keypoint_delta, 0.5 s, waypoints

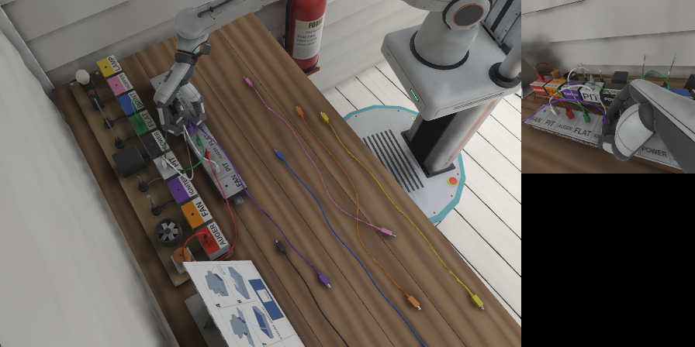R -211 1083 703, 35 76 -55, -85 1 -52, 3, tips 26 47 154, 27 79 156, 9 64 89, -14 62 79, -31 60 72. Base. Camera 1119, 0 89 46, 100 0 0

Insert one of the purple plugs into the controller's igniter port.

R496493506511498506494499495t499494500i498510500m500498509r500499506l501496506 B500500500
